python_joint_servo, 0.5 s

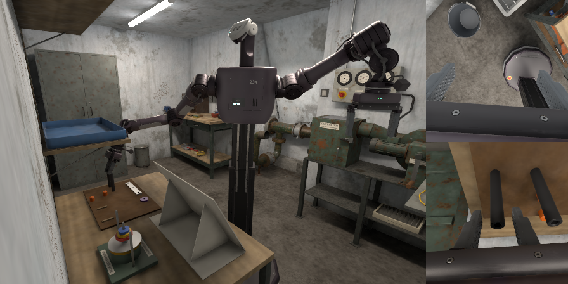R joints -39 35 69 62 -59 -23 42, 119 -765 926, 32 -29 -90, 67 75 0, 40. L joints 142 48 -141 89 -84 32 117, 500 374 1266, 0 0 -100, 0 -100 0, 110. Torso joints 901. Base. Camera 1223 -33 1410, -96 -11 -25, -12 99 0
right.servo_j([-0.684, 0.616, 1.211, 1.086, -1.023, -0.401, 0.727])
right.gripper.move(0.040)
left.servo_j([2.475, 0.842, -2.457, 1.545, -1.458, 0.555, 2.045])
left.gripper.move(0.110)
torso.move(0.901)
base.move(0.000, 0.000, 0.000)

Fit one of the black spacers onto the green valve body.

right.servo_j([-0.676, 0.614, 1.197, 1.072, -1.008, -0.397, 0.714])
right.gripper.move(0.003)
